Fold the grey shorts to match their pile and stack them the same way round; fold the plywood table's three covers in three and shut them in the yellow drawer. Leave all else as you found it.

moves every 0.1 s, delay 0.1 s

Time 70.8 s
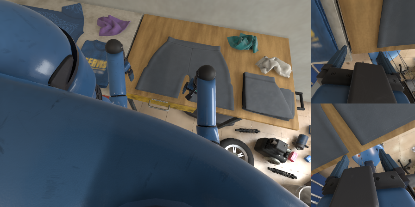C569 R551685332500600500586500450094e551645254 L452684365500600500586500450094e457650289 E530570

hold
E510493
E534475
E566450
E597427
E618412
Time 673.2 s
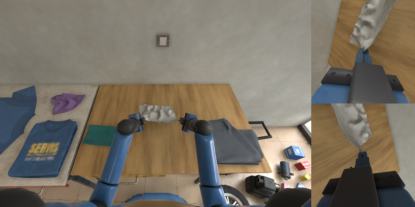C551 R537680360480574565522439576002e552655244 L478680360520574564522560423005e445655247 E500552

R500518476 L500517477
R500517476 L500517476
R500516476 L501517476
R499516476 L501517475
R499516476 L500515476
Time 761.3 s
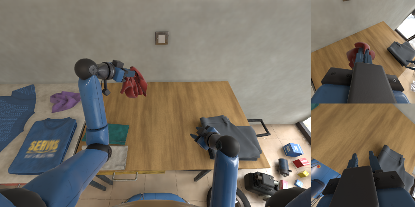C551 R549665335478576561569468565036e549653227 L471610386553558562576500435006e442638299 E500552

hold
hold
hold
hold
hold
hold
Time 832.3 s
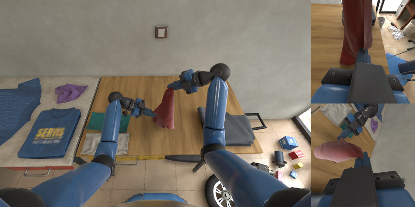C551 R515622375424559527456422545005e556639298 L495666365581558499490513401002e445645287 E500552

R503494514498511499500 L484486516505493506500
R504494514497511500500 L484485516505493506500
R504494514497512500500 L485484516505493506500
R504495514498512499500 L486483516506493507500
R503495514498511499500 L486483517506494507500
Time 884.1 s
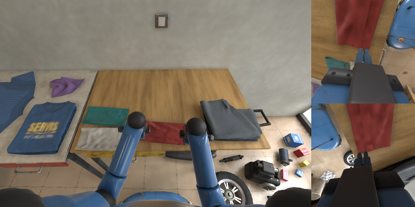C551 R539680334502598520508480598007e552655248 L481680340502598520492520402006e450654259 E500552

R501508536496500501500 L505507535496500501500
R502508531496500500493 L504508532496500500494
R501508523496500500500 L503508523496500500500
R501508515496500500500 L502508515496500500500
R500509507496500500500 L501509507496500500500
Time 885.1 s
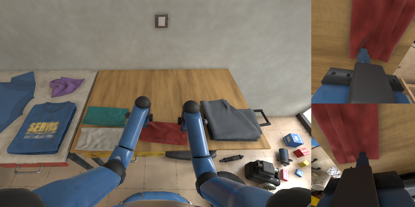C551 R540692351500600501508499600000e549651273 L483692357500600501492501400000e457647282 E500552

R499503497 L500503497
R500500496 L500501496
R500500494 L499500494
R499500492 L499499492
R499500491 L500500492
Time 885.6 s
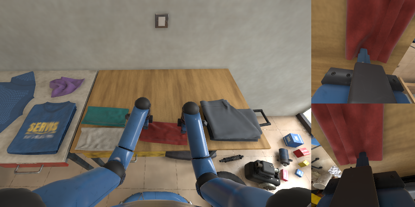C551 R540693348501600500508500600000e549652271 L483693355500600500492500400000e457647281 E500552

R499500491 L499500491
R499500491 L499500491
R499500491 L499500491
R499499491 L499500490
R499499492 L499500491
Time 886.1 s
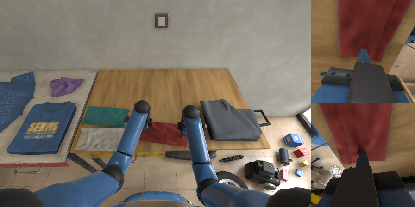C551 R539693343501600500508500600000e550653266 L482693350500600500492500400000e456649276 E500552

R500500493 L500500493
R500500494 L500500494
R500500495 L499499496
R500500497 L499499497
L500500498
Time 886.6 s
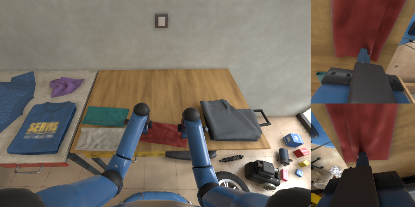C551 R539693340501600500508500600000e550653264 L482693347500600500492500400000e455650274 E500552

hold
hold
R500499499 L500499500
R499497498 L500498499
R499496497 L500497498
R500496497 L500497497
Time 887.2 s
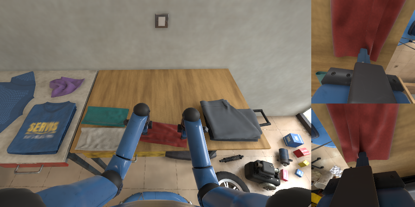C551 R539692339501600500508500600000e550654263 L482692346500600500492500400000e455650273 E500552

R500495497 L499497496
R500495497 L499497496
R500496497 L500498497
R499496496 L500498498
R499496496 L500498497
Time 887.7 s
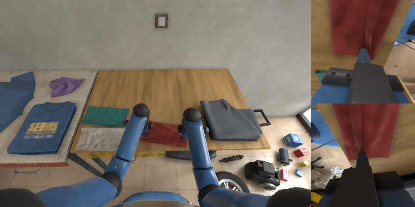C551 R539690338501600500508500600000e550654262 L482691345500600500492500400000e454651272 E500552

R500496496 L500498497
R500497495 L500498497
R499498494 L500499496
R499499494 L500500496
R500500494 L499500496
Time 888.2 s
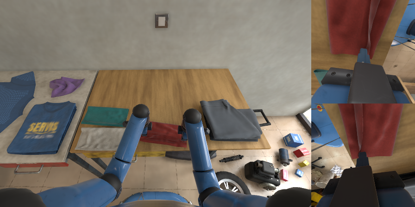C551 R539688335501600500508500600000e550654260 L482690343500600500492500400000e454651271 E500552

R500500494 L499500495
R499499494 L500501495
R499500493 L500501495
R499502493 L500501495
R500503493 L500502494
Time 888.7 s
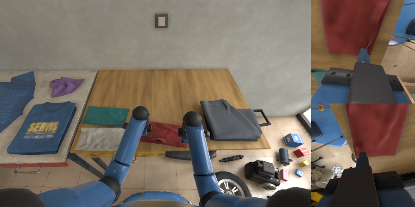C551 R538689332501600500508500600000e551654257 L482691340500600500492500400000e454652269 E500552

R500504493 L499502494
R499504493 L499502494
R499504494 L499502493
R499503494 L499501493
R499503494 L499501494
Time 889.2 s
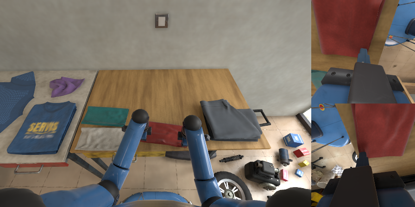C551 R538691328501600500508500600000e551655253 L481692337500600500492500400000e452653265 E500552

R500503494 L500501494
R500501494 L500500494
R500498495501500500500 L499498494501500500500
R499496496502500500500 L499495495502500500500
R499493497504500500500 L500492495503500500500
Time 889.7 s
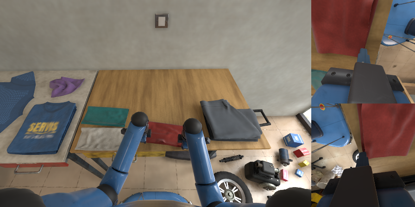C551 R538691325501600501508499600000e552655250 L481692334500600501492501400000e451653262 E500552

R500490497505500500500 L500489496505500499500
R500488497505500500500 L500487497506500499500
R500487497506500499500 L500487497506500500500
R500486498507500499500 L500485498507500500500
R500485499507500500500 L499484498507500499500
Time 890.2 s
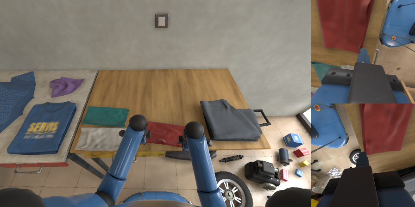C551 R538685324501599511508489599000e553655245 L481685332501599511492511401000e450654257 E500552

R500486499506500500500 L499486499506500499500
R500488499506500499500 L500489499505500500500
L501494499503500500500
R500498500 L500498500
hold
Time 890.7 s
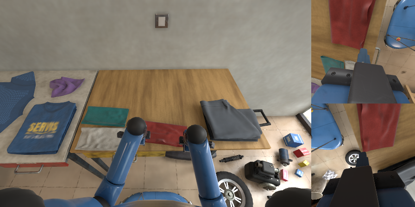C551 R538679323502598521508479597000e554655241 L481679331502598520492521402000e448655254 E500552

hold
hold
hold
L499500498501500500514
R500500500500502501514 L497500495502499500507
R500500501500504501507 L494501491504498500500
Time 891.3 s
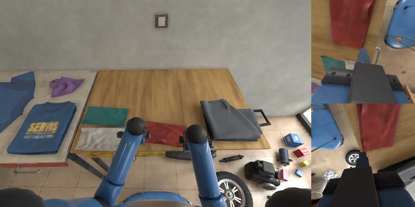C551 R538679323502598521508479598000e554655241 L481679331502598521492521403000e448655253 E500552

R501499501501505501500 L491501488505497500508
R501498501501507502500 L489501485506497500500
R501499501500509502495 L488502484506497500503
R501499501500510502500 L488502483507497499500
R501498502501511503500 L487502484507497500508
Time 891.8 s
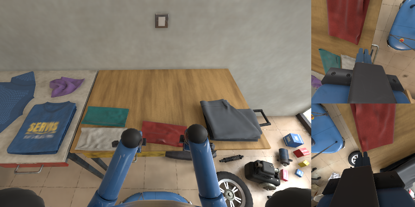C551 R538679324502598521522479595004e554655241 L475680323501595532498532405008e440655237 E500552

R501497502501513503500 L487503485506498500500
R502498502501514503503 L489503487506499500503
R502498502501514503500 L489504488506499500500
R502498503501515504500 L489505490505500500500
R502497503501516504500 L489506491505500500500
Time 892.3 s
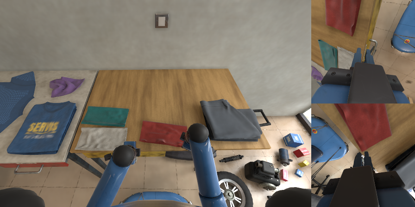C551 R539678325501597522547480586010e553655242 L468682315500590543501543410015e432651222 E500552

R502497503501516504504 L489507491505500500505
R502498503501517504500 L489509491505500500500
R502498503501518504500 L488510491505500500503
R502497503501517504500 L488511492505500500500
R502497503501517504503 L489512493505500500500
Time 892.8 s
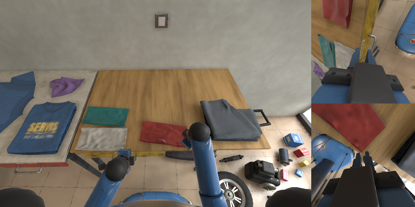C551 R540677327501597524572483567014e553655242 L463686311500586550501550414023e427646211 E500552

R502497503501518504500 L490512493504500500500
R502497503501518504500 L491511494504500500505
R502498503501517504500 L492511496504500500500
R502498503501516504504 L493511497504499500500
R502498503501516504500 L493511498503499500500
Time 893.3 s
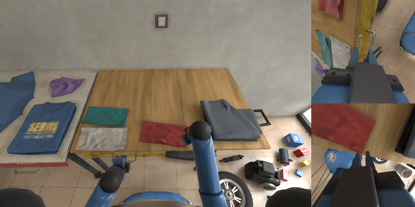C551 R541675329502597525593489536021e553655244 L457693308500582558501558418028e425640200 E500552

R502497503501516503500 L494511499503500500500
R502497503501515503500 L495513499503500500500
R502498502501513503503 L495514499503500500500
R502498502501512503500 L495513499503500500500
R502498502501512503500 L495513499503500500500
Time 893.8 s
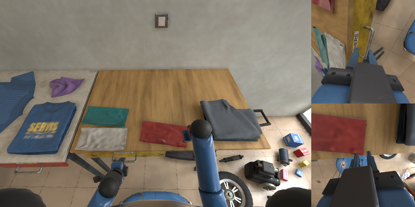C551 R542674330503596526599494511024e553655245 L454700307500578562501562422028e426639197 E500552

R501498502501511503500 L495513499503500500500
R501499502501509502504 L496512499503500501500
R501499501501507501500 L497511500
R501499501500506501500 L498509500501500500500
R500499501500504501500 L498506500
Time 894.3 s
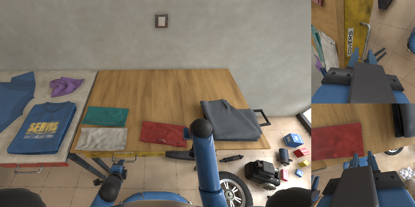C551 R543673331504596527600499491028e552655246 L452707307499575566501566425028e428639196 E500552

R500499500500502501500 L499504499501500500500
hold
R500500500
hold
hold
L500501502
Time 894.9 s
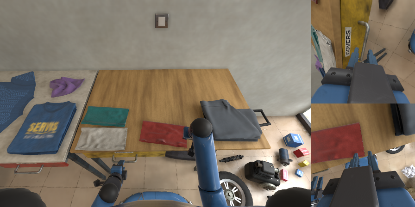C551 R543673331504596527599500487028e552655246 L451709307499574567501567426028e429639196 E500552

L499503503
L500505505
L500507507
L500509509
L500510509
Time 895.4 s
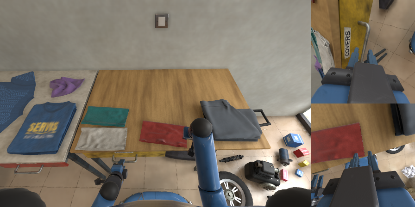C551 R543673331504596527599500487028e552655246 L451711309499574567501567426028e431640198 E500552

L500511510
L500510510
L500509509
L500508507
L500506505
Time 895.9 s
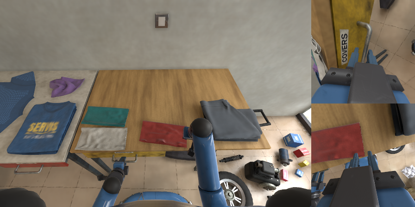C551 R543673331504596527599500487028e552655246 L451717314499574567501567426028e435644203 E500552

L500504503
hold
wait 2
L500500500500500500472
hold
hold
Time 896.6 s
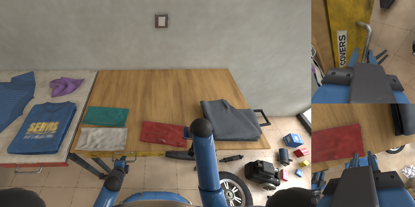C551 R543673331504596527599500487028e552655246 L451719316499574567501567426028e436645205 E500552

hold
hold
hold
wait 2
B497500500
B488500500
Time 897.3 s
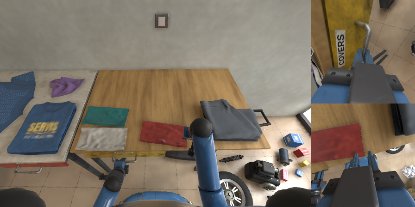C551 R543673331504596527599500487028e552655246 L451720315499575566502566425012e436645204 E500552

B475500500
B462500500
B452500500
B445500500
B440500500
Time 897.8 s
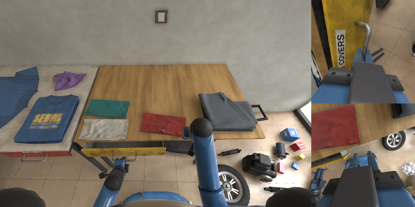C551 R543673331504596527599500487028e552655249 L451720316499575567502567425012e436645208 E500552

B439500500
B441500501
B446500501
B453500500
B462500500
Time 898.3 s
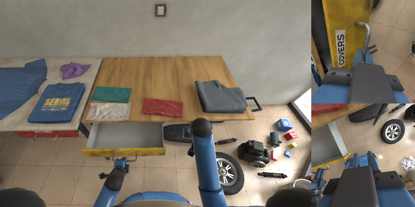C551 R543673331504596527599500487028e552655247 L451720317499574567502567426012e435645206 E500552

B474500500
B487500500
hold
hold
hold
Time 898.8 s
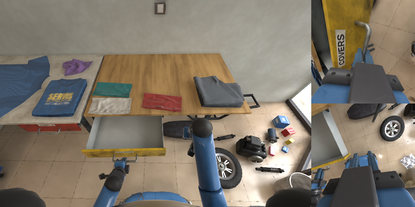C551 R543673331503596527599500487028e552655246 L451720316500575567502567425012e435645205 E500552

hold
hold
L499499499500500500514
L499499499500500500516
L499499498501501501500
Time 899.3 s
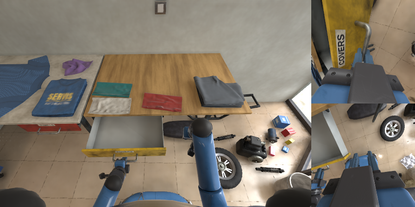C551 R543673331504596527599500487028e552655246 L452720316500575567502567425012e435645205 E500552

hold
L498498496
L499496494
L500494491
L499491488
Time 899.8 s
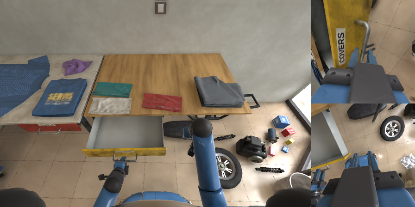C551 R543673331504596527599500487028e552655246 L451718314500574567501567426028e434644203 E500552

L499488488
L500487488
L501487490
L502486492
L503482496499500500500
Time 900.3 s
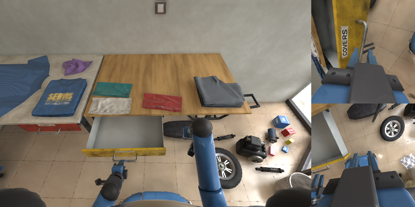C551 R543673331504596527599500487028e552655246 L451712308500574567501567426028e430640198 E500552

L504478499498500500500
L505473502498500500500
L506470503497500500500
L506470503496500500500
L507470504496500500503
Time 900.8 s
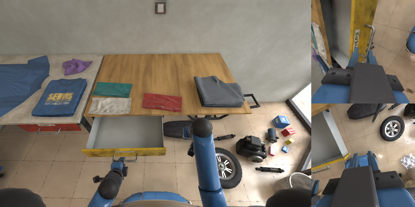C551 R543673331504596527599500487028e552655246 L454697308500577564501564423028e426639197 E500552

L508474505496500500500
R500500500500500500503 L508479505496500500500
R501500501 L508484506496499499500
L510487508496497498500
R502500502 L512488510495495498500
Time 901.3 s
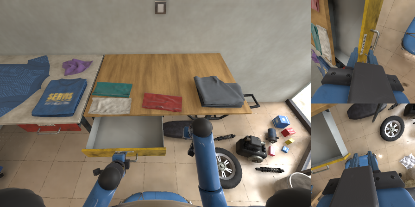C551 R543673331504596527599500487030e552655246 L458685311500582558502558418031e426643203 E500552

R503500504 L513489512495493498503
R504500505499500500500 L513490515495491497500
R505501506498500500500 L514491516495489497500
R506501507 L516491517494488496500
R506500507499500500500 L517492518494487496500
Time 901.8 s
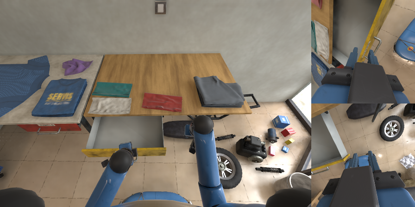C551 R545673334504597526599500487031e552655249 L466679319495587549520549415034e431651220 E500552

R507501508498500501500 L517493518494486496500
R508501509498500501500 L517494518494486496503
R508501509498500500500 L517494518495487496500
R509501510498501500500 L517495518495487496504
R509501511497500500500 L517497517495488496500
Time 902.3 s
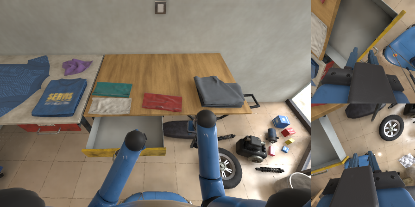C551 R549674339503597522599500487031e552655255 L475676329491592538545538419034e443655242 E500552

R510501511497500500500 L516498517496489497500
R510501511498500500500 L516499517497489497500
R510501512498500500503 L516499516497490497500
R510501512497500501500 L517500516496490497500
R510501512497500501500 L518500518496489496500
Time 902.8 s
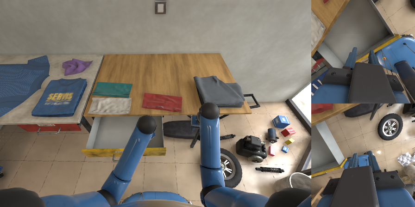C551 R556675346502599516599500487031e553653265 L486676339489596527565528430038e454653262 E500552

R511501513498500500500 L519501519496489496500
R511502513498500500500 L520501519496489497500
R511501512497500500500 L520500519497489497500
R511501512497500500500 L521500519497489496500
R511501512497501500500 L521501519496489496500
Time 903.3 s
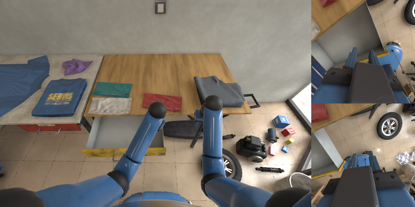C551 R561676352501599511599500487034e554651272 L496676349490598519580519443038e462649273 E500552

R510501512498500500500 L520501519496489496500
R510501511498500500500 L520501519497489497500
R510501511498500500500 L520502519497489497500
R509501511498500501500 L519501518497490496500
R508501510498500501500 L518501517497491496500
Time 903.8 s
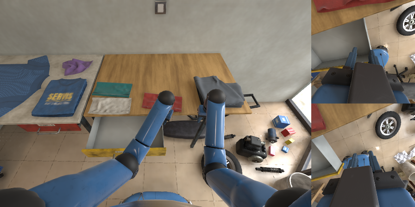C551 R567677359501600507599500487034e557648281 L507677360493599510591510460038e470641287 E500552

R508501509498500500500 L517501517497491497500
R508501509498500500503 L517501516498491497500
R508501508498500500500 L516501515498492498500
R507500507 L515501513498493498500
R505500506499500500500 L513500512498493498500
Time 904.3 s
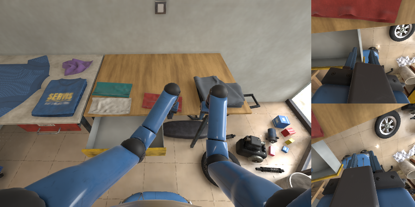C551 R572678364500600502599500487037e559644288 L517678369497600503597503477038e478629300 E500552

R505500506499500500500 L510501510498494498500
R504500505499500500500 L508500508499495498500
R503500504 L507500507499496498500
R502500503 L505500505
R501500501 L503500503500499499500
